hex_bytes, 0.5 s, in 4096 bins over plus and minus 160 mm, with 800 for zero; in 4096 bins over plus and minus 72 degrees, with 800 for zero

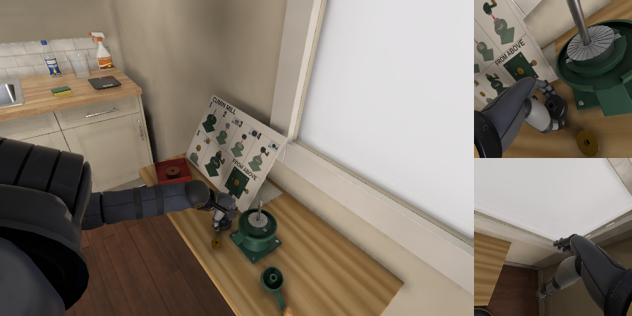R 328 112 124, 0 100 0, 94 0 34, 96, tips 15 -12 123, 21 106 124, 4 106 125, -13 107 122, -28 104 102. L -12 645 536, 0 100 0, -58 0 -82, 52, tips 15 -12 124, 24 -78 125, 6 -79 125, -10 -40 66, -21 -39 59. Camera 661, 3 59 81, 100 -5 0

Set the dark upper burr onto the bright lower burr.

8008008008008008000008008008008008008008008008008008008008008008008077FD635800800800A418067417DD7FD8697E58018687E18018007C68027FE7C3
